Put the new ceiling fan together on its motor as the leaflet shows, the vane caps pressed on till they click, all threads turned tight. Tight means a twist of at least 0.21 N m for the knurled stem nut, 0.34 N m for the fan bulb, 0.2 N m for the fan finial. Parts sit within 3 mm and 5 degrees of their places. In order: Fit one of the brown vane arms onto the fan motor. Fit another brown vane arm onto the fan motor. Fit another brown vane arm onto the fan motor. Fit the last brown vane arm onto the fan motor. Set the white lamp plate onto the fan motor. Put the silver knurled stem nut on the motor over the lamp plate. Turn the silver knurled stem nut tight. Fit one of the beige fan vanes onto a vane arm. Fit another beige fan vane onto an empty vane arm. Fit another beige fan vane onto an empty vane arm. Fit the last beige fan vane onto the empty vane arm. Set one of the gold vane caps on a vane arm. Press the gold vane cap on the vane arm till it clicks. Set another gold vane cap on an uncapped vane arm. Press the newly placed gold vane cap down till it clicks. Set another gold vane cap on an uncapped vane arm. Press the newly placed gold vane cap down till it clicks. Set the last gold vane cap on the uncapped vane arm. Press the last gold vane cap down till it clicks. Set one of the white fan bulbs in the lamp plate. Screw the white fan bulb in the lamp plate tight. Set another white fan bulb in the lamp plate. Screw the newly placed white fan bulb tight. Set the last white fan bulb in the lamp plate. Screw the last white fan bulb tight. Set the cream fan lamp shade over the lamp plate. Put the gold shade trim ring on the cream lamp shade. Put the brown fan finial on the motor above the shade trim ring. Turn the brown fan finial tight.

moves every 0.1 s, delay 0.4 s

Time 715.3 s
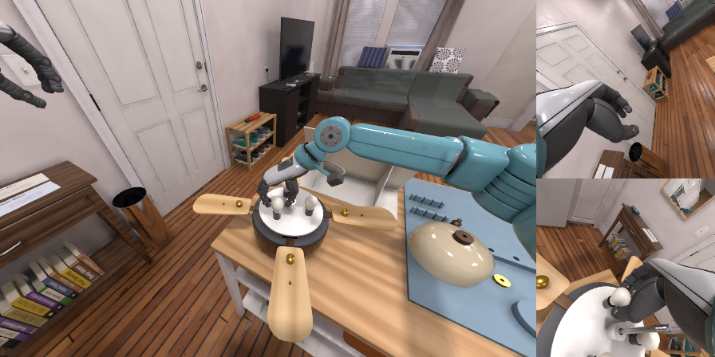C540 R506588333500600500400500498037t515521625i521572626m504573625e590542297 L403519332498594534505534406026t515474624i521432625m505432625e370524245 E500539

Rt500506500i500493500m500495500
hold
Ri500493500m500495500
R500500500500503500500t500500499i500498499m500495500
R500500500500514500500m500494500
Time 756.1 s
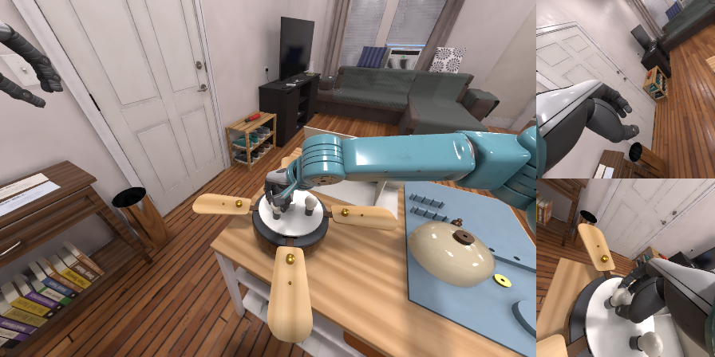C540 R506589333499600500453500588023t509527623i521566625m503564625e590533296 L403519332498594534505534406026t515474624i521432625m505432625e369524245 E500539

R500497500500505500500
R500497500500505500500
R500498500500505500500
R500500500500499500500t517544478i499469486m502485493
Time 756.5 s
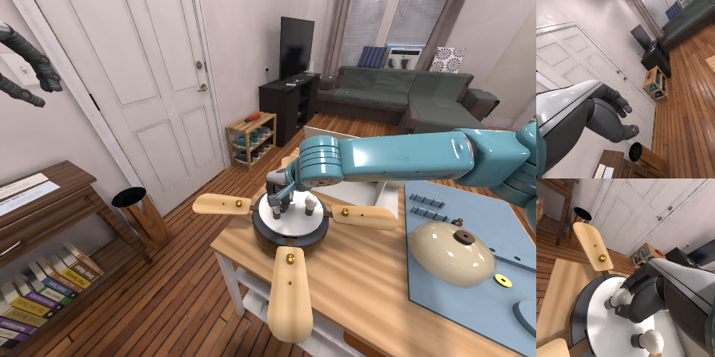C540 R506589332499600500458500591023t510526623i520566625m503563625e589532296 L403519332498594534505534406026t515474624i521432625m505432625e369524245 E500539

hold
hold
hold
hold
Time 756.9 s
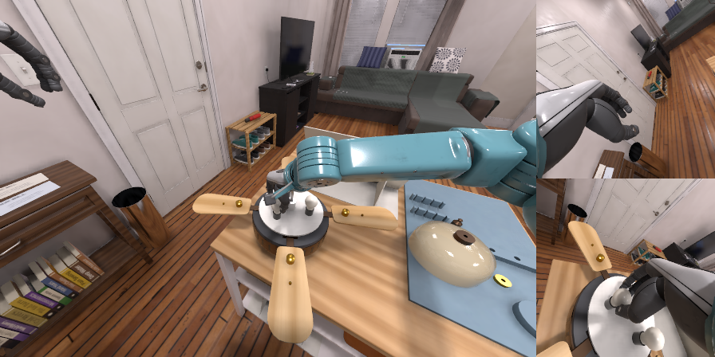C540 R506589332499600500462500593023t509527623i521566625m502563625e588532297 L403519332498594534505534406026t515474624i521432625m505432625e370524245 E500539

R500499499500497500500t511529490i499481493m501491496
R500499500501493500500t502505499i500497499m500498499
R499499500501492500500t500499500i500501500m500501500
R499500499500492500500t499499500i499501500m500502500
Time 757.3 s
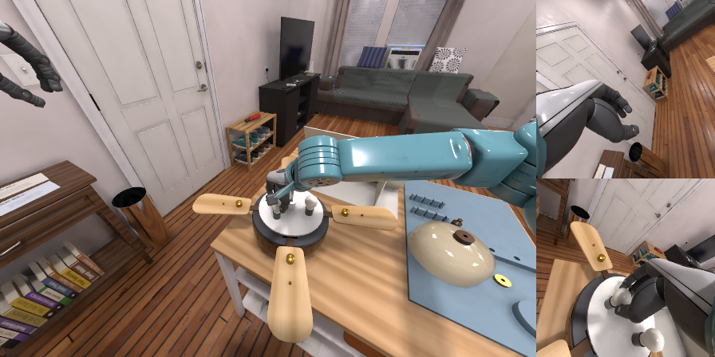C540 R506589333499600500459500591023t510527623i521566625m503563625e589532297 L403519332498594534505534406026t515474624i521432625m505432625e369524245 E500539

R499500499500495500500t499499500i499501500m500502500
R500499499t499499500i500502500m500502500
R500492500500504500500t501494500i500507500m500508500
R500483500500507500500t504493500i500509500m501510500
